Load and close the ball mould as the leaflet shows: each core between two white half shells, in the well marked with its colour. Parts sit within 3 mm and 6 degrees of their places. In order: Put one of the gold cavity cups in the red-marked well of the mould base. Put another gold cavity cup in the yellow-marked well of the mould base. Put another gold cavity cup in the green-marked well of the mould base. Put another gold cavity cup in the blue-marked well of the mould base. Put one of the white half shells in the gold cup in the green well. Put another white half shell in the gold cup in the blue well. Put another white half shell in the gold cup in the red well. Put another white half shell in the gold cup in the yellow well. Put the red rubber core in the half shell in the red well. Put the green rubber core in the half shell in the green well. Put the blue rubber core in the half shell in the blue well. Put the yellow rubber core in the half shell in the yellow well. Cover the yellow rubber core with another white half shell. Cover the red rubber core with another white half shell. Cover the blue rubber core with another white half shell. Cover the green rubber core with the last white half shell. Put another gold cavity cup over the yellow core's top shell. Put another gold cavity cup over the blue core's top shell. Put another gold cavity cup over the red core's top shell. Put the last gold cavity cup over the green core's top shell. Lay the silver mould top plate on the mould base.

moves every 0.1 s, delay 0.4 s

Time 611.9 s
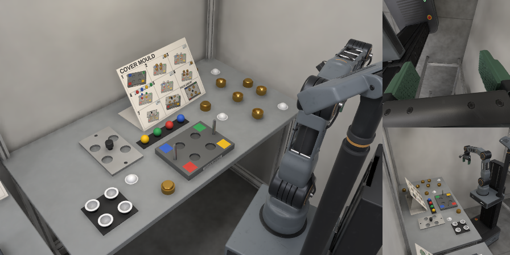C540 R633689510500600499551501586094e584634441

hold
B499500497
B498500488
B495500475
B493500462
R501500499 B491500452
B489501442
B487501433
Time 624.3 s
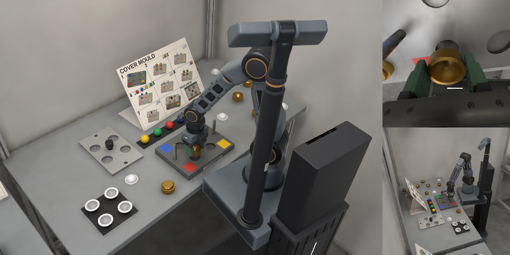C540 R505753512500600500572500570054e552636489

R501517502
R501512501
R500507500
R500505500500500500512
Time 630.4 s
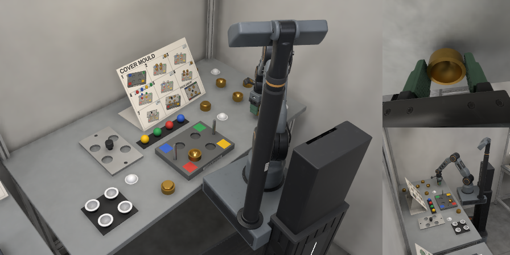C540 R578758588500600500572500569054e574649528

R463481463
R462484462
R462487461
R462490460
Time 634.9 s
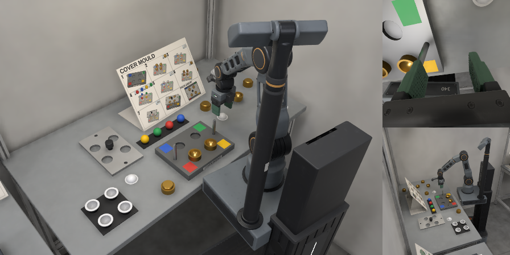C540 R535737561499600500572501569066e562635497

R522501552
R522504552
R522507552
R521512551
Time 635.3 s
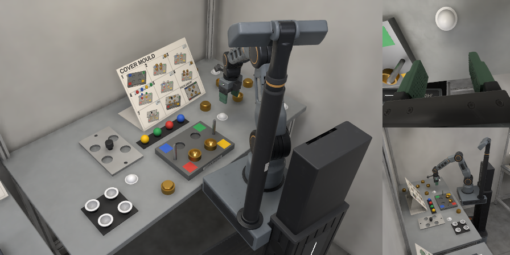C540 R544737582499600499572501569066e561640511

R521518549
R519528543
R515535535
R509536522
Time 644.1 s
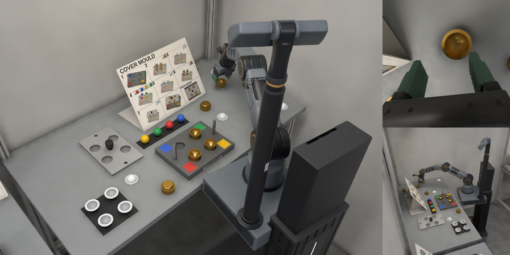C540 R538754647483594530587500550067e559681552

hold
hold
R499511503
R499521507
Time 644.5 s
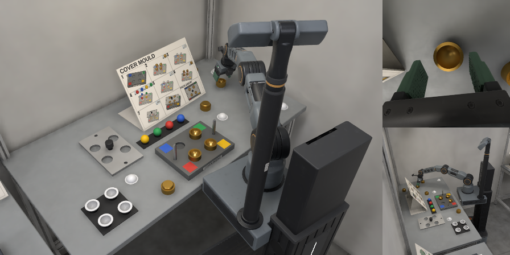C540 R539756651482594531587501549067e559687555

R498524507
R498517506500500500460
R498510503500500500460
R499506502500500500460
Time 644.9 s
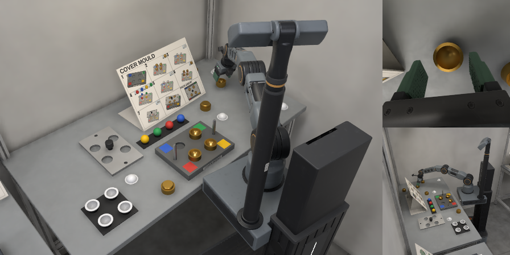C540 R539757652482593531587500549067e559688555

R499502501501500500460
R500501500501500500460
R500501500500500500490
R500501500500500500490
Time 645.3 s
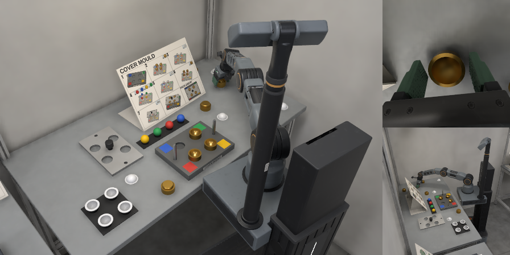C540 R538765654482593531587501549065e559697557

R500501500500500500490
hold
hold
hold
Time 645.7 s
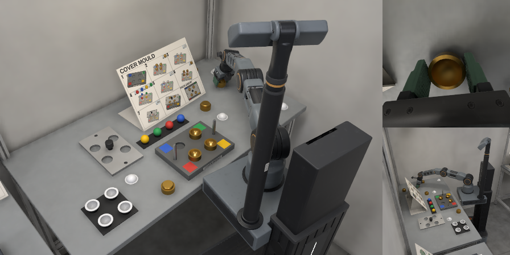C540 R538765654482593531587500549054e559698557

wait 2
R497490493
R494480484
R487476471
R482481457
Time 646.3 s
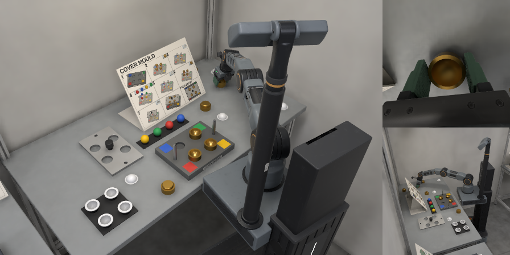C540 R538765654482593531587500549054e559698557

R479486450
R480488449
R480490449
R479491449
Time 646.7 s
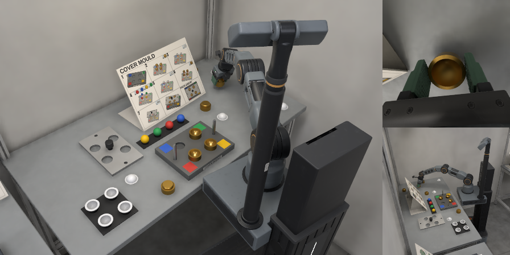C540 R534759646482593532587500549054e558684553

R478491449
R479491449
R479492450
R479493450
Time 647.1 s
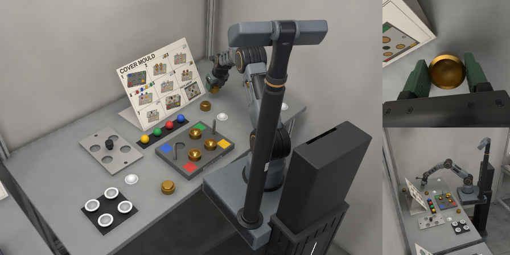C540 R526755624482593532587500549054e554664541

R478493449
R479493450
R479494450
R478495449
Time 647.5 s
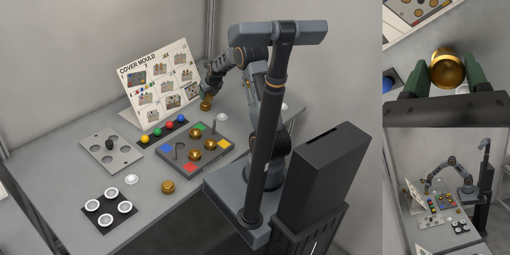C540 R518752603482593532587500549054e551652528

R478495449499501500500
R479495450
R479496450
R478497449
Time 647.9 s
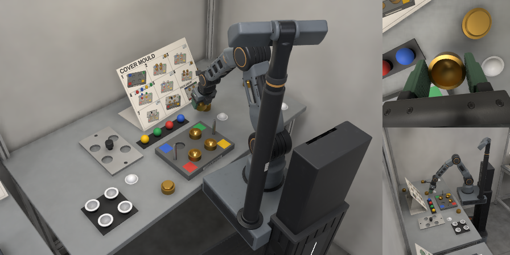C540 R509749582482593532587500549054e550644515

R478498449
R478499449
R478502449
R479505452
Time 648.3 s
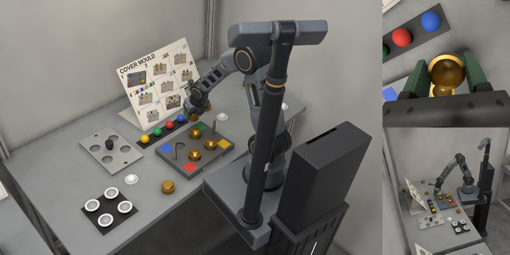C540 R501748561483593532588500548054e549639504

R483509462
R489512475
R494508488
R497502496
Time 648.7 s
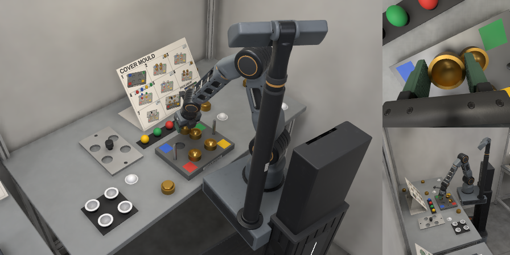C540 R493748539483593532588500548054e549637495

hold
hold
hold
hold
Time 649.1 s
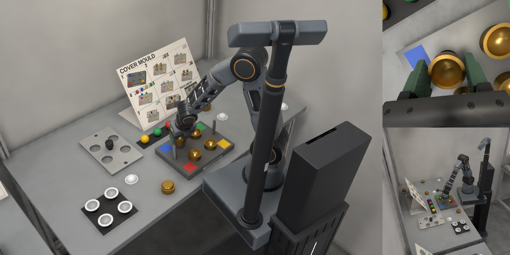C540 R489752530483593532588500548054e545638492

R500508501
R500516501
R500517501
R501512500
R501507499
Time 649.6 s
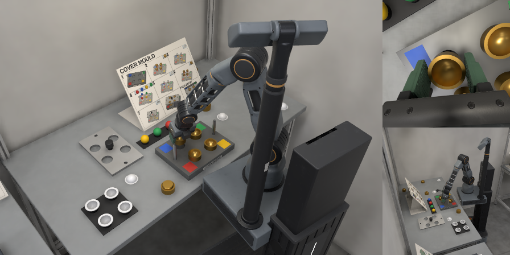C540 R488752530483593532588500548054e545638492

R500506501500500500512
hold
hold
hold
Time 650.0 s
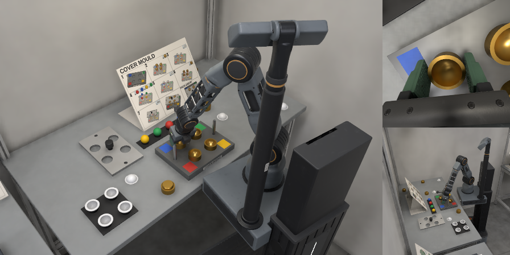C540 R489759530483593532588500548054e540640495

hold
hold
hold
hold
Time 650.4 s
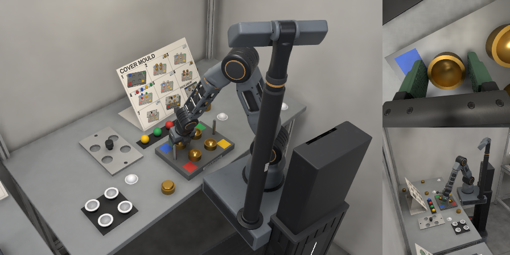C540 R488760531483593531588500548066e538641495

R500484499499499500500
R497470496498498499500
R484469483497497498500
R470479469495496497500
R461489460494496497500
R461496458494495497495
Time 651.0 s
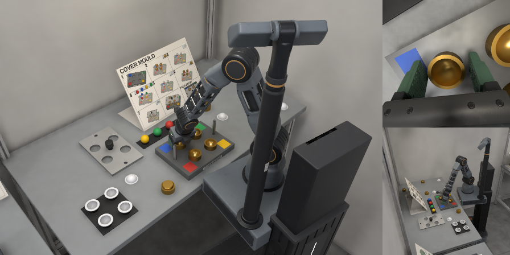C540 R488758531483594531587500549066e540640495

R460500458494495496500
R459502458494495496500
R459504458494495496500
R460505458494495496500
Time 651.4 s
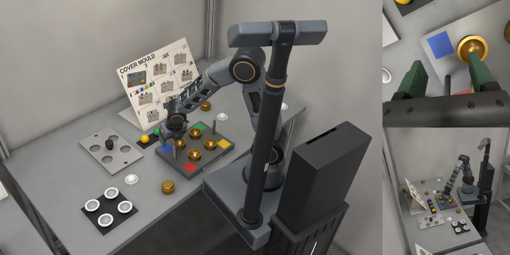C540 R478748520485596525585500553066e542639489

R460506457494495496500
R461506458494495496500
R460507458494495496500
R460509459494495497500
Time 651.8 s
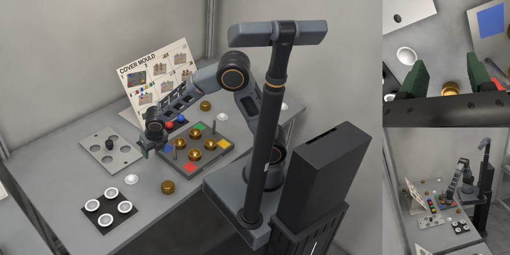C540 R462748502489598516581500559061e531643486

R461511460495495497500
R462512461496496497500
R469514469497497497500
R478514477498498498500
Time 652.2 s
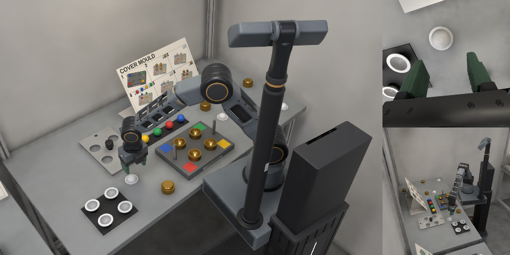C540 R445750484495600507577500564061e518652481

R489509489
R496504497
R499501500499500501500
hold
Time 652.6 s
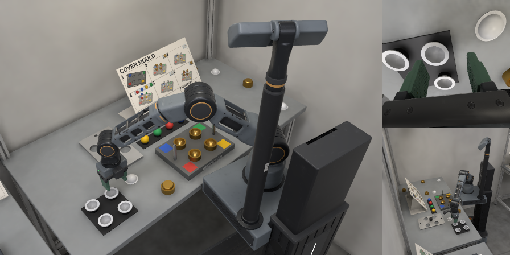C540 R431755468499600501573500569061e506666475

hold
R501507501501500500500
R502514501
R502516501
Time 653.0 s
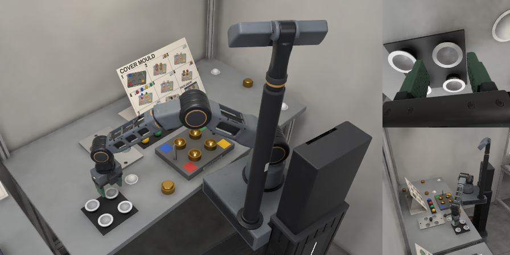C540 R428757465500600500572500569061e504670474

R501511500500500500496
R501507500
R500505500500500500496
hold
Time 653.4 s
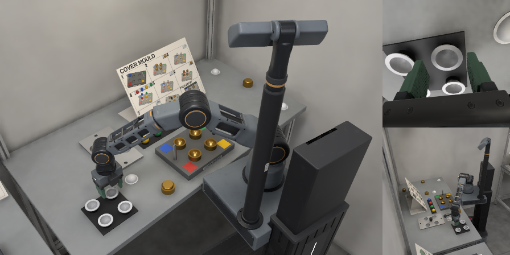C540 R428760465500600500572500569061e503671474

hold
R500499500500500500496
hold
R500500500500500500496
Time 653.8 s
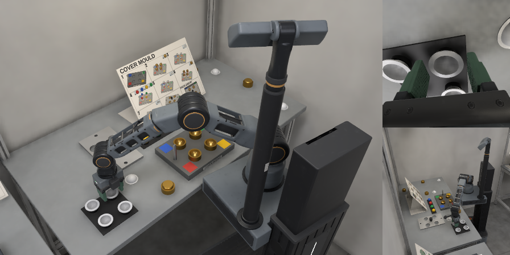C540 R428764465500600500572500569061e502672473

hold
R500500500500500500496
hold
R500500500500500500496
hold
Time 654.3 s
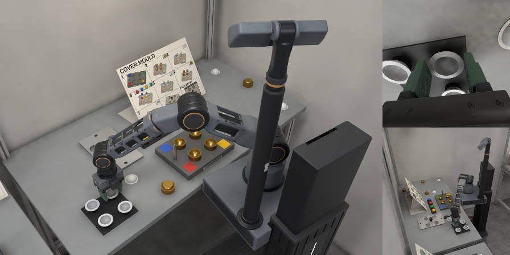C540 R428764465500600500572500569053e502672473

R500500500500500500496
hold
R501498501500500500496
R506488506500500500505
R513477512
R524473524
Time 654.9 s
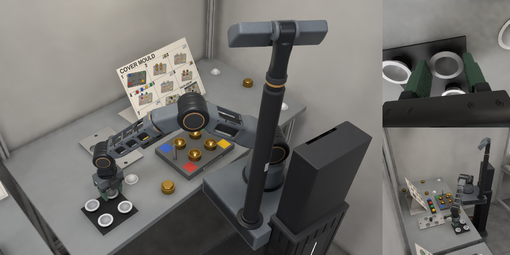C540 R428764465500600500572500569051e502672473

R533476533
R538479539
R539480539
R540482540
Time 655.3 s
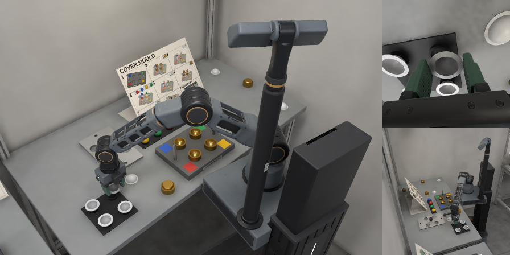C540 R432758469499600500572500570050e505668475

R540483540
R540485541
R540486540
R541487540
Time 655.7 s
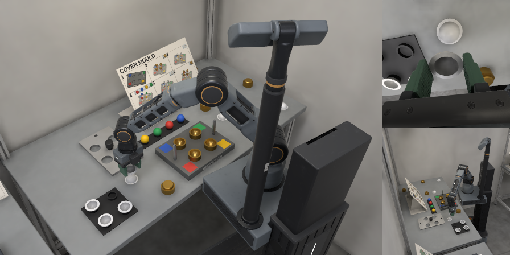C540 R447749484499600500572501570050e517654482

R541487541
R541489542
R541491542
R541493542
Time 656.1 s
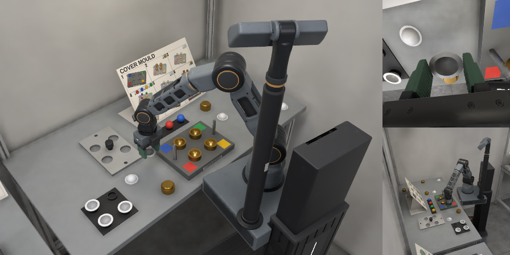C540 R463743501499600500572501570050e530644488

R541494542
R541498542
R541503542
R539512540501501499500
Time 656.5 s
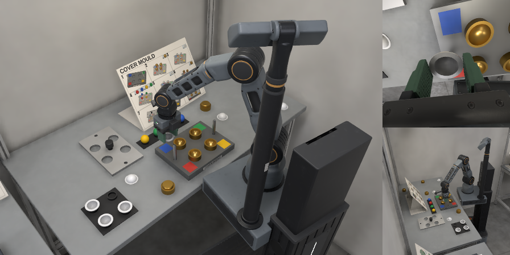C540 R480739518499600499572501570050e543639491

R536519537
R526526526
R514526515
R504517506
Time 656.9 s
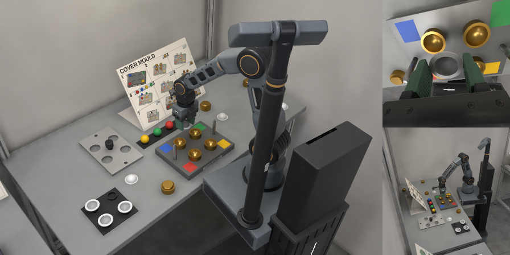C540 R497739536499600499572501569050e550637494

R501507502
hold
hold
R499508499501499500500
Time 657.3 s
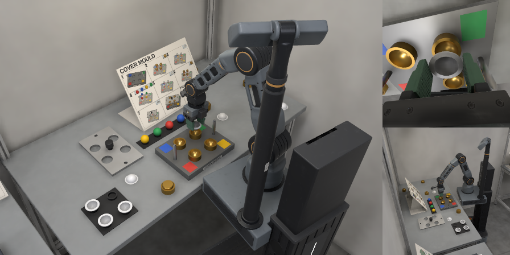C540 R506748545500600500572500569050e549639501

R499516499
R499518499
R500514500
R501508500
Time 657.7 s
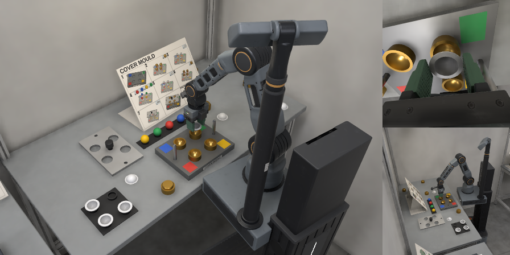C540 R506749545500600500572500569050e548639502

R500505501500499501511
hold
R500500500500500500500
hold
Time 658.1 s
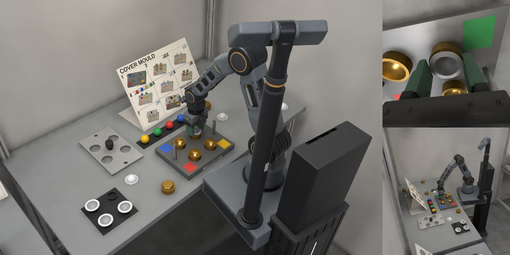C540 R506756545500600501572499570050e545641505

hold
hold
hold
hold
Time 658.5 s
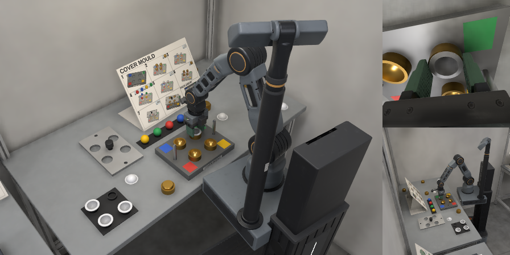C540 R506757545500600501571500570052e545642506

R495488495
R488477487
R475477475
R465486465
R459494459499500500500
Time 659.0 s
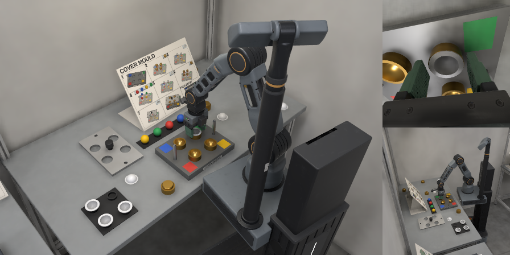C540 R506756545500600501571500570061e545642506

R458497458
R458499458
R458500458
R458501457
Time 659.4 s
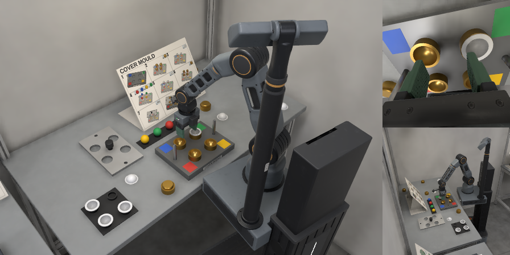C540 R494748533500600501572499570061e545639498

R458501458
R458502458
R458503458499500500500
R457503458
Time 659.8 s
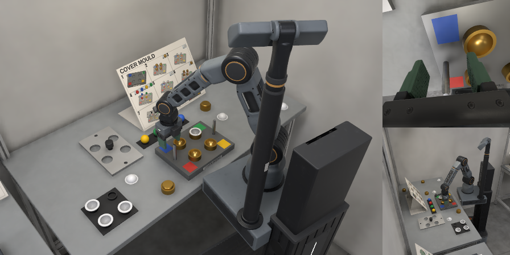C540 R477748516500600501572499570061e538641494

R458504459
R458504459
R458505458499500501500
R458505458
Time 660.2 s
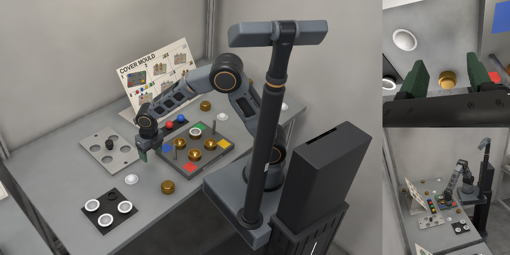C540 R460749498500600501572499570061e528646488

R458506458
R459507459
R458508459499500500500
R458509459
